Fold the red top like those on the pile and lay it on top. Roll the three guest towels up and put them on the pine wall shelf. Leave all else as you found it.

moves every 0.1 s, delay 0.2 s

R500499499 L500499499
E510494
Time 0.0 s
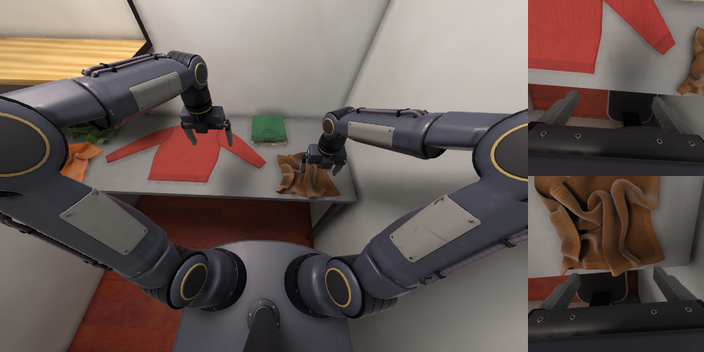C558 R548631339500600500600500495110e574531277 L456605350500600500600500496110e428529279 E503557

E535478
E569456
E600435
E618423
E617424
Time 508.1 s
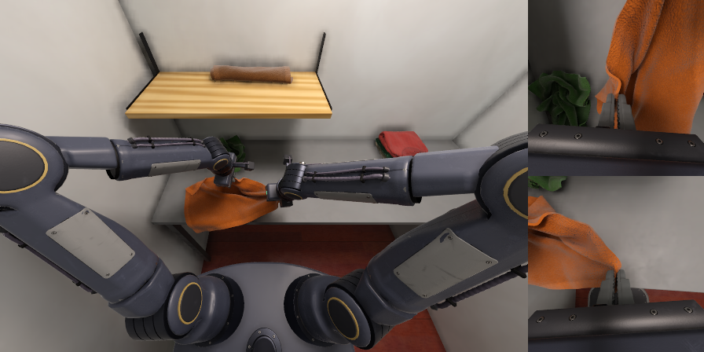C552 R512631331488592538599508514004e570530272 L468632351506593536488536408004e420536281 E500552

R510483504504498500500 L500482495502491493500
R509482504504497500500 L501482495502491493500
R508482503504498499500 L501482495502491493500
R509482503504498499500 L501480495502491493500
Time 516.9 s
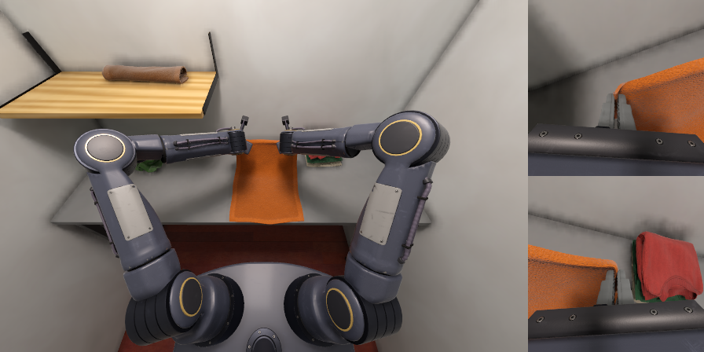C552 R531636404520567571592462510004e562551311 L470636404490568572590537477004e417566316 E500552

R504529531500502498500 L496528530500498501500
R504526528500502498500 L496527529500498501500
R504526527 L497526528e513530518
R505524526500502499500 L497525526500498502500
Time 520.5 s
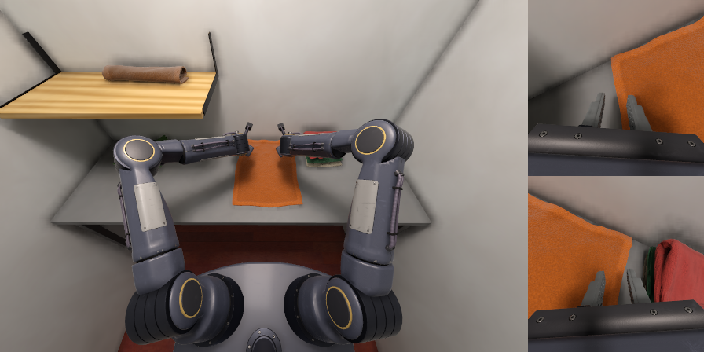C552 R530647406512570570585456528032e562558317 L471647407491571570584543467032e420574322 E500552

R498498453497486496500 L503498450497509505500e485483483
R499498451495485495500 L502499449495511505500
R500499453493485495500 L501499452493513505500
R500500463493488496500 L500499463493512505500
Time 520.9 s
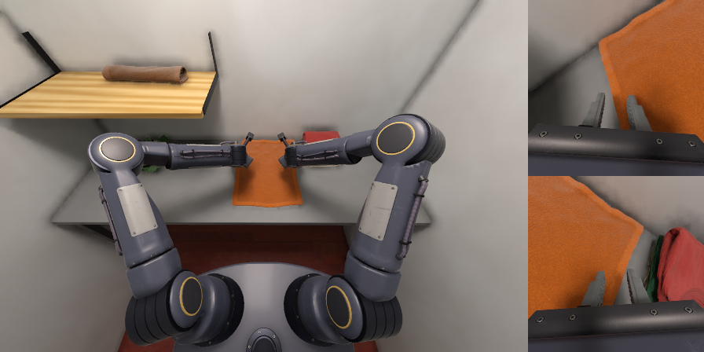C552 R530646390504573569577454544032e568550308 L472646390495573568577546456032e414566315 E500552

R500500471493490496500 L500500471493510504500
R500500476492492496500 L500500476493508503500
R500499477492492497500 L500500476492508503500
R500500477492491498500 L500499477492509503500
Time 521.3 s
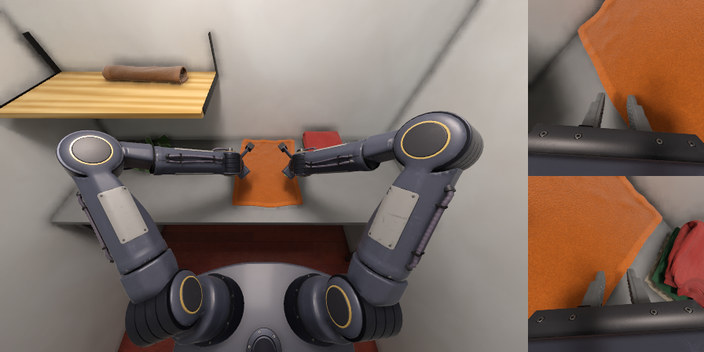C552 R530646376499580560565455561032e570545302 L472646376501580560566545440032e411560309 E500552

R501500477492491498500 L500499478492510503500e492496491
R501500478492491497500 L500500478492510503500
R500499478492491497500 L499500478492509502500
R501499479492491498500 L499499480492509502500
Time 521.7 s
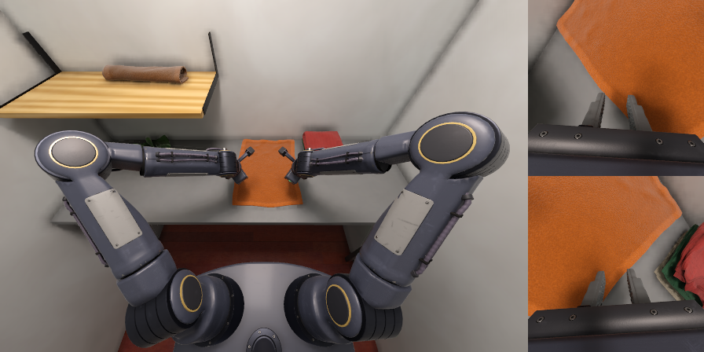C552 R530646367494586550555461574032e573542297 L472646367505586550555539426032e409558305 E500552

R500499481493490499500 L500499481492510502500
R501500482493490499500 L500499482493510501500
R501500482493490498500 L500500482493510501500
R501500483494491499500 L499500483494509501500
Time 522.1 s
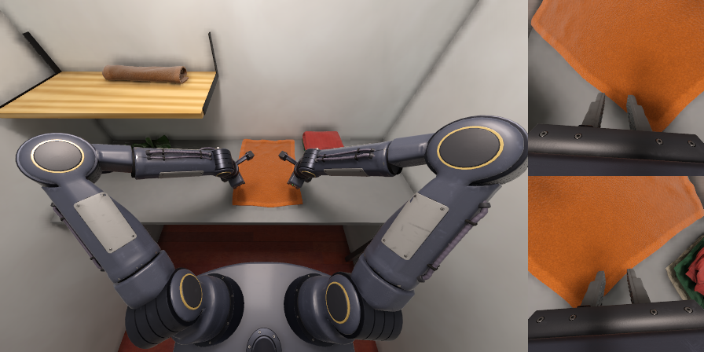C552 R530646360490591541545467583032e578542294 L471646360509591541545533417032e406556302 E500552

R500500484494491500500 L499500484495509500500
R500500484494491500500 L499499484495509500500
R500500485495491500500 L500500485494509500500
R501500486495490500500 L500500486494510500500
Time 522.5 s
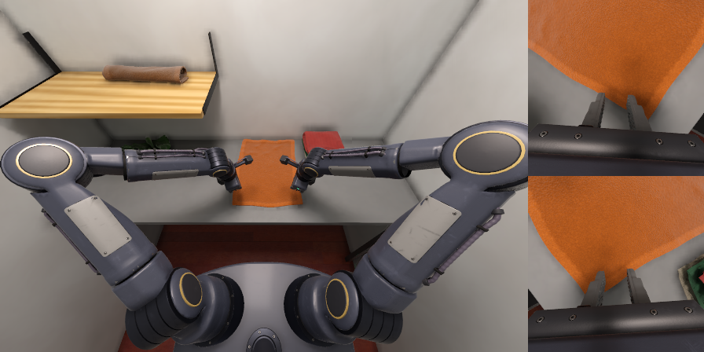C552 R530646354487594532533474591032e582543292 L471646354513594532533526409032e403557299 E500552

R501500487495490501500 L500501487495510499500e489509499
R500500487495491501500 L500500487495509499500e489509499
R500501487495491501500 L499501486495509499500
R501501488495491501500 L499500488495509499500
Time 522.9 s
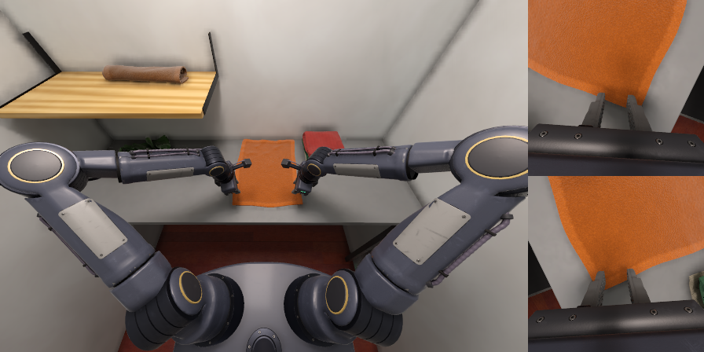C552 R530646349482596523521481596032e586544291 L471647349518596522520519404032e399559298 E500552

R501500489496491502500 L500501489496509498500
R500500489496491502500 L500501490496509498500
R500501490496491502500 L500501490496509498500
R500501493497494502500 L499500493497506499500
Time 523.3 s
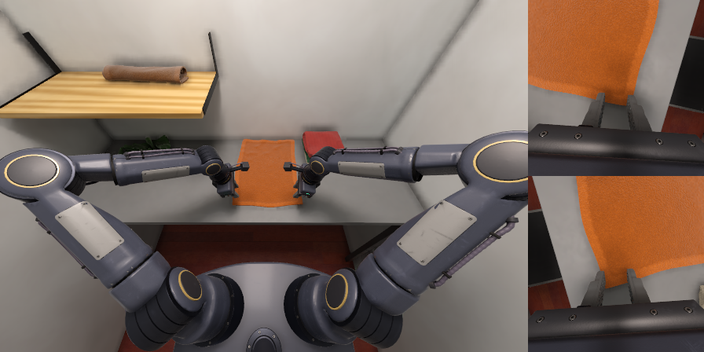C552 R531647344478596514508487599032e590546290 L471647344522596514508512401032e396562297 E500552

L500499497
hold
hold
R501501499500499504500 L500501499500500495500
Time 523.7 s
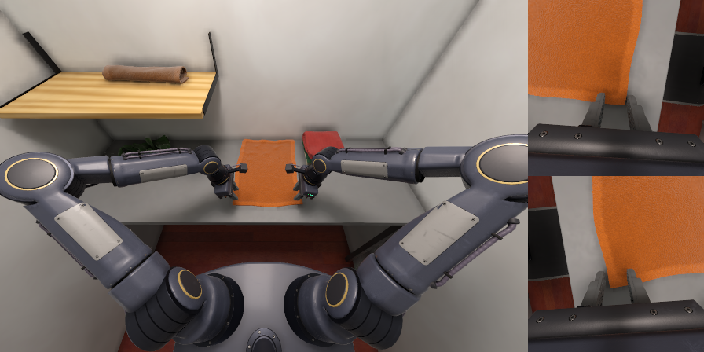C552 R531647343475596510503490599032e592548290 L471647343524597510503510400032e394564297 E500552

R501503499499499510500 L501503498499501490500
R502504498498499513500 L501504498499501487500
R502504498499498513500 L501504498499502487500
R501503499499498512500 L501504498498502488500
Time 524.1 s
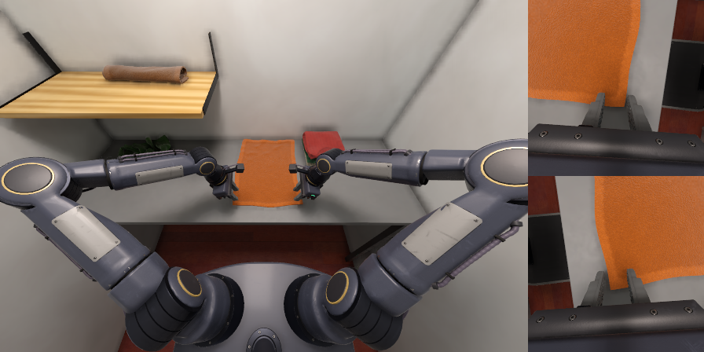C552 R531648342465593508503492600032e597551290 L471648342535593509503508400032e389568295 E500552

R500504498498499512500 L501504498498502488500
R501504498498499512500 L501504498498501488500
R501504498498499512500 L501504498498501488497e482531494
R502506498498498514500 L501506497498501486500e480541493
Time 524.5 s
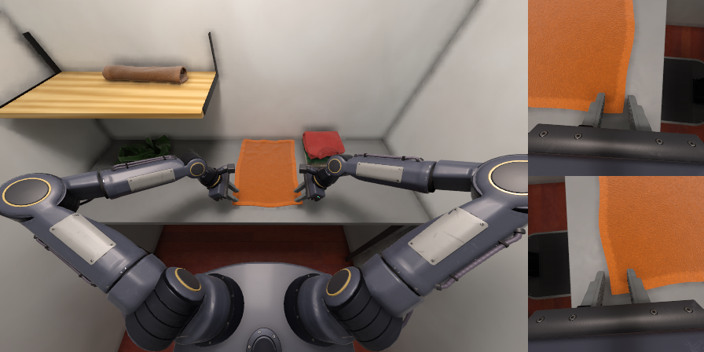C552 R532650342448585505502495600032e606559289 L471650342552585505502505400032e382578293 E500552

R501508498498498516497e530543498 L502508497498502484500e481545492
R501508498498499516500 L501508498498501484500
R501507498498499513500 L501508498498501487500
R501507498498499509496 L501508498498501491500
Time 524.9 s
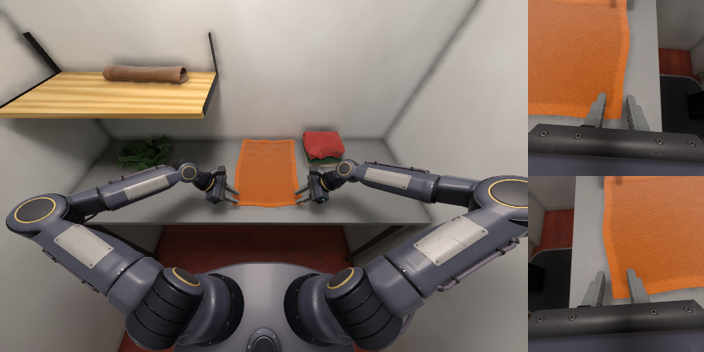C552 R532653342431572502501498600029e617574287 L472653341569572501500502400029e375594290 E500552

R501508499499500506500 L501508498499501494500
R500509499 L500508499
R500510499 L500509499
R500509499 L500509499
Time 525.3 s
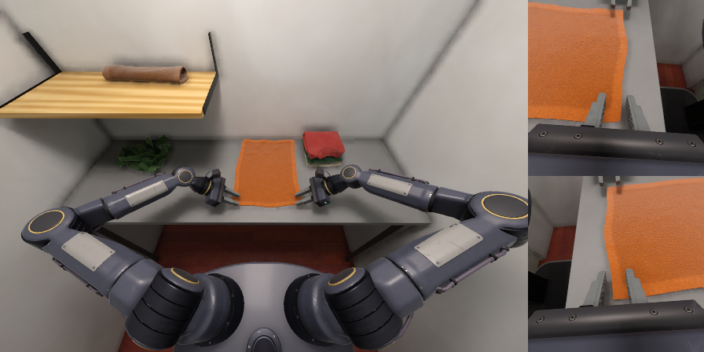C552 R532657341425567500500500600028e621583287 L472657341574567500499500400029e373603288 E500552

R500509499 L500509499
R500507499 L500507499
R500505499 L500505499
R500503499 L500503499
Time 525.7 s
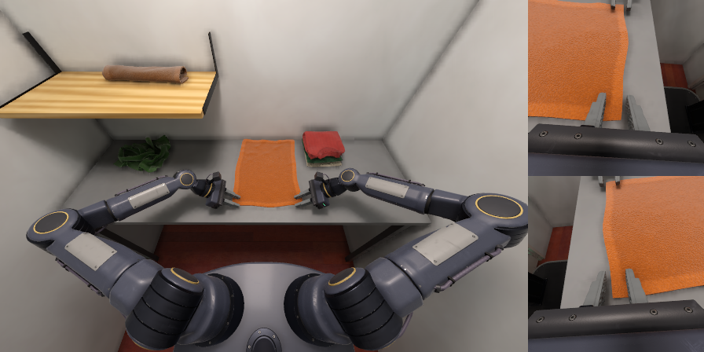C552 R532660341425567500500500600028e622585288 L472660341574567500499500400029e373605289 E500552

hold
hold
R500503499499500499495 L500502500499500500494
R500503500
hold
